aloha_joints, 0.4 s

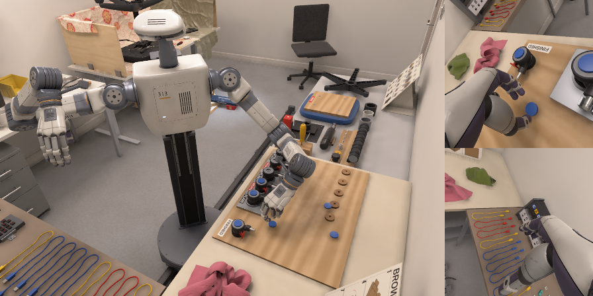R joints 26 86 18 130 91 -98 39, 380 -365 416, 0 0 -100, 100 0 0, 96, tips 15 -12 123, 21 106 124, 4 106 125, -13 107 122, -28 104 102. L joints 23 37 -13 93 73 -87 -56, 514 266 68, 0 0 -100, -28 96 0, 36, tips 15 -21 124, 24 -72 125, 6 -72 125, -10 -40 66, -22 -39 59. Torso joints 729. Base. Camera 1268 -71 959, -80 17 -58, 25 97 -5
[0.393, 0.650, -0.228, 1.630, 1.270, -1.522, -0.985, 0.37, 0.015, -0.021, 0.124, 0.024, -0.072, 0.125, 0.006, -0.072, 0.125, -0.010, -0.040, 0.066, -0.022, -0.039, 0.059, 0.452, 1.500, 0.311, 2.272, 1.593, -1.706, 0.685, 1.00, 0.015, -0.012, 0.123, 0.021, 0.106, 0.124, 0.004, 0.106, 0.125, -0.013, 0.107, 0.122, -0.028, 0.104, 0.102, 0.729, 0.000, 0.000, 0.000]

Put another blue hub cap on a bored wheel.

[0.400, 0.645, -0.232, 1.617, 1.264, -1.516, -0.993, 0.37, 0.015, -0.021, 0.124, 0.023, -0.073, 0.125, 0.006, -0.072, 0.125, -0.010, -0.040, 0.066, -0.021, -0.039, 0.059, 0.452, 1.496, 0.313, 2.273, 1.591, -1.709, 0.685, 1.00, 0.015, -0.012, 0.123, 0.021, 0.106, 0.124, 0.004, 0.106, 0.125, -0.013, 0.107, 0.122, -0.028, 0.104, 0.102, 0.729, 0.000, 0.000, 0.000]
